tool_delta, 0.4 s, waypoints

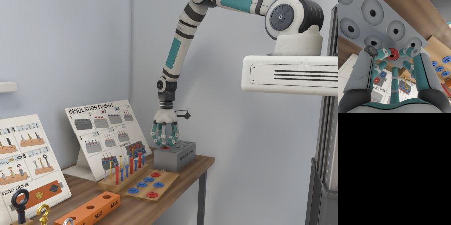R -8 323 1218, 0 100 0, -69 0 -73, 42, tips 0 -29 147, 28 -9 147, 17 24 147, -17 23 147, -28 -9 147. Base. Camera 432, 0 15 99, 100 -3 0

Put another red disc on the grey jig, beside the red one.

R575625499500500488497t500501500i499500500m500498500r501499500l502500500 B500500500
